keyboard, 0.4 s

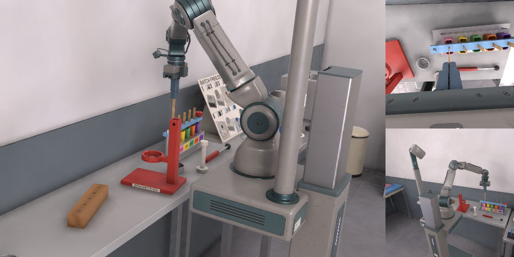R -39 450 1862, 1 100 2, 44 -2 90, 1. Base. Camera 701, 2 30 95, 100 -7 0

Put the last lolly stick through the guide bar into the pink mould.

> f6 x1
